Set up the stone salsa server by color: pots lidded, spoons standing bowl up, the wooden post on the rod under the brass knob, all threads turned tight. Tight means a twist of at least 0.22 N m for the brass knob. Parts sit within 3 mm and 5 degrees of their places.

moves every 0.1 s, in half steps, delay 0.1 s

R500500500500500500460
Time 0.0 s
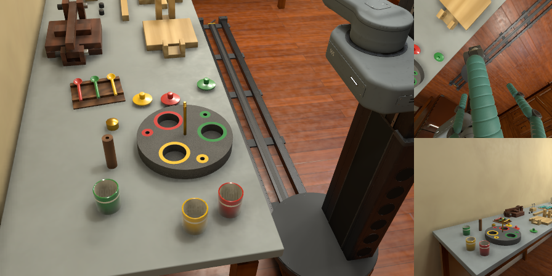C543 R531618570500600500480500598128e577538534

R497504484500498500460
R494512461500494500460
R488518433500488500460
R482524412500486500460
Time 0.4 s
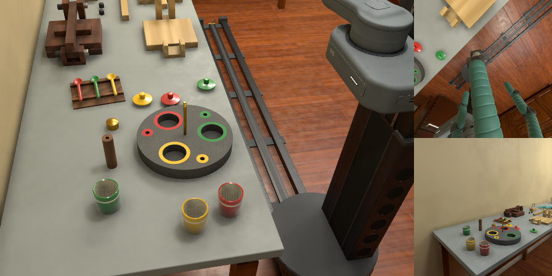C543 R530619565500600500477500597110e578537532

R481528399500484500468
R480528397500482500500
R479528395498482501500
R482530396498484501500
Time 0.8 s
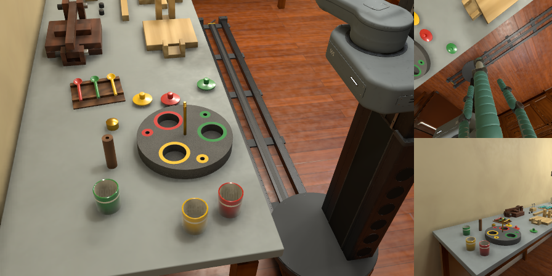C543 R526625543499600500465500594075e579536523

R482528396498484501500
R480528397499484498500
R480528397499484498500
R480530397498482501500
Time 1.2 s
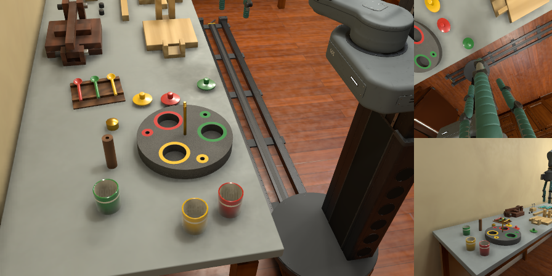C543 R521633518500600500452500588074e575535514

R482528396498482501500
R482528396498484501500
R480528397498484501500
R481530399498482501500
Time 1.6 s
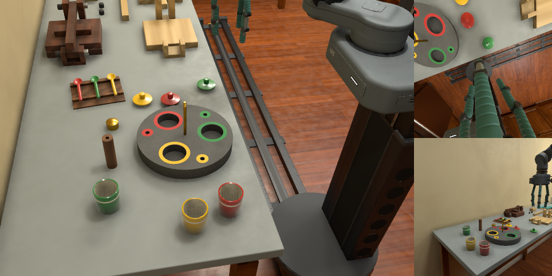C543 R518638498500600500443500582074e570535508

R480530397498482501500
R480528397498484501500
R479528395498484501500
R481528394498482501500
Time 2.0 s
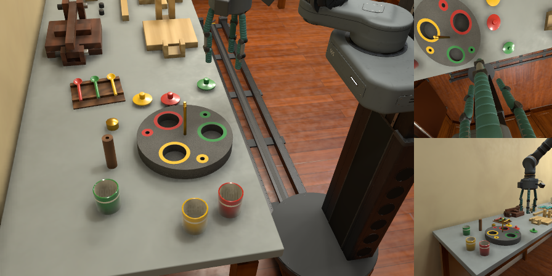C543 R514645476500600500433500574074e559536497

R480528397498482501500
R480528397498484501500
R481528399498484501500
R480528397498482501500
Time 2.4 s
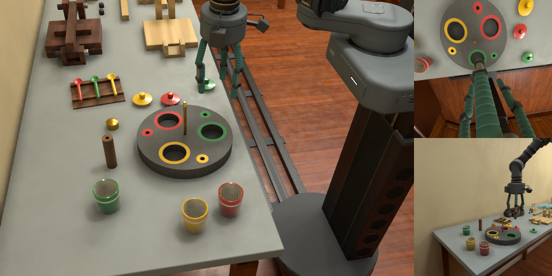C543 R510651453500600500424500565074e549540481

R480528397498484501500
R480530397498484501500
R480530397496482502500
R478528398496482502500
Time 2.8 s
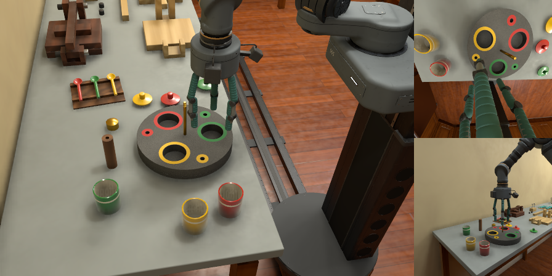C543 R506658430501600500416501555074e540546464

R479526400499484503500
R478528398499484503500
R480530397498484501500
R479530400498484501500
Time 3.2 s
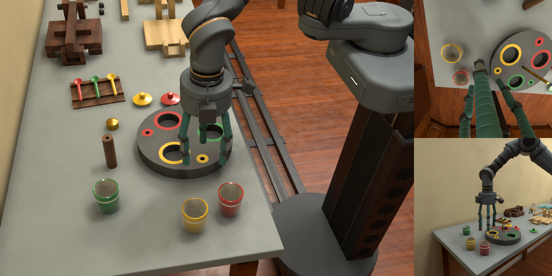C543 R501664408501600500410501544074e535556446

R480528406499484503500
R481528414499484503500
R487528438498488501500
R490526463
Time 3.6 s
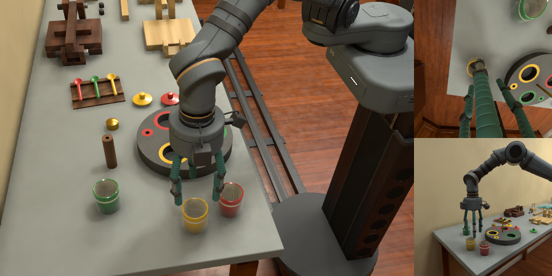C543 R498670388501600500405501533074e532568430

R493516484
hold
hold
R500500500
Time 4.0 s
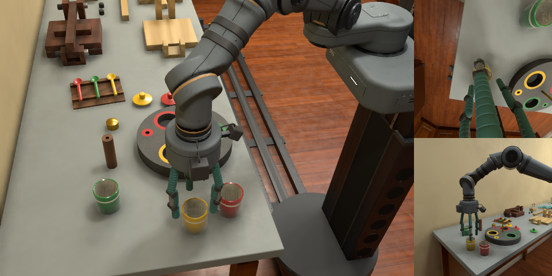C543 R497673385501600500405501532074e531574425

hold
R502506499
R506512499498500501500
R506520499
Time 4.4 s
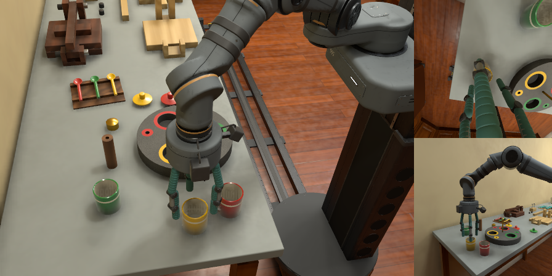C543 R497674385501600499405501532074e531574425

R503528501
R500532500
R500526500e494522501
R500514500e496514500
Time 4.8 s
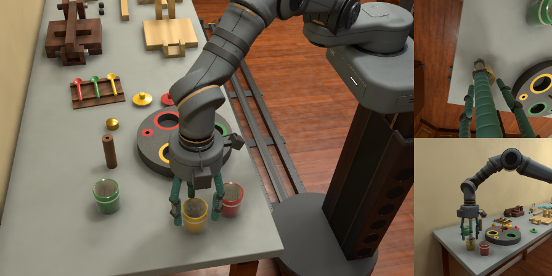C543 R498680385500600499405501532074e530576425

Re498504501
R500500500
hold
R500502500500500500460
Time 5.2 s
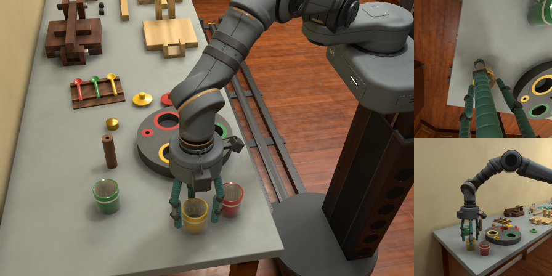C543 R498681385500600499405501532074e530577425

R500500500500500500460
R500500500500500500460
R500500500500500500460
R500500500500500500460
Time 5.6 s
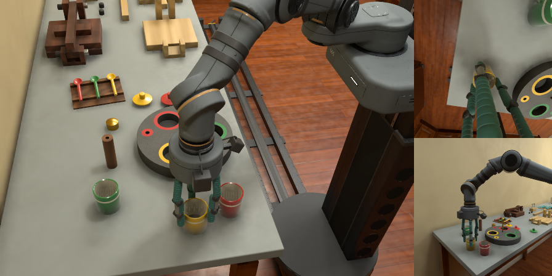C543 R498682385500600499405501532056e530578425

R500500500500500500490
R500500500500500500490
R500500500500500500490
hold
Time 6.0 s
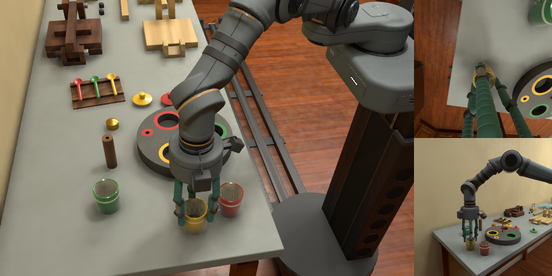C543 R498681385500600499405501532054e530578425

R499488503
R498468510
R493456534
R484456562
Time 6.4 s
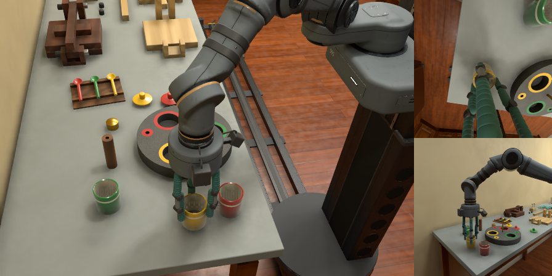C543 R498677386500600499405500532055e530575426

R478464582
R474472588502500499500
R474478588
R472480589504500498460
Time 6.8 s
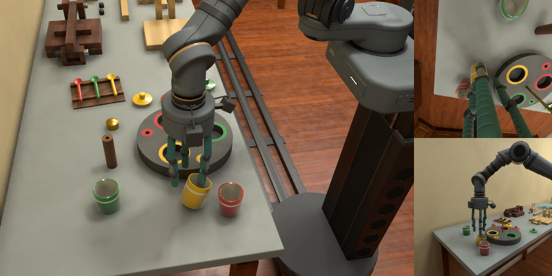C543 R493670404500600499405500532049e529566439

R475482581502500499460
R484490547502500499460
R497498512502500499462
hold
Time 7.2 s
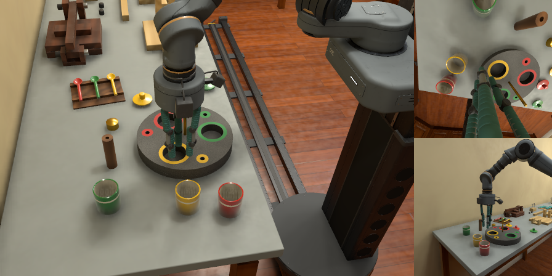C543 R488667417500600499405500531025e527561450

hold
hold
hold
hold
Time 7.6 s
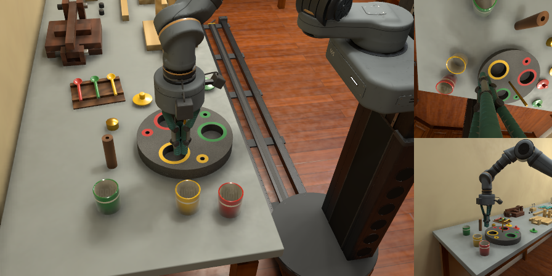C543 R489667417500600500405500532002e527562449

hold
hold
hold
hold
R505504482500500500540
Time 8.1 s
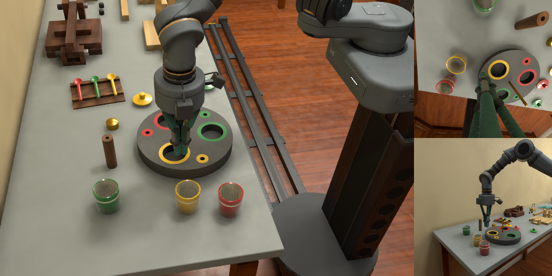C543 R489667417500600500405500532002e527562449

R510506463500500500540
R515512441500500500540
R517516431500500500540
R517518435499500498540
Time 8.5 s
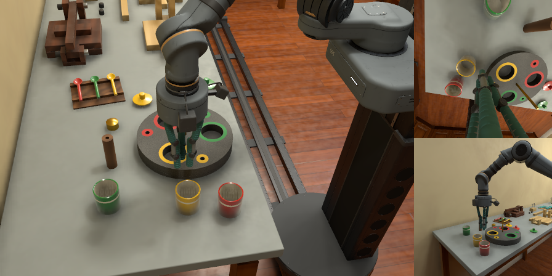C543 R491669408500600500405500532020e527564444

R512518449500500500540
R508518468500500500540
R505516482
R501510493
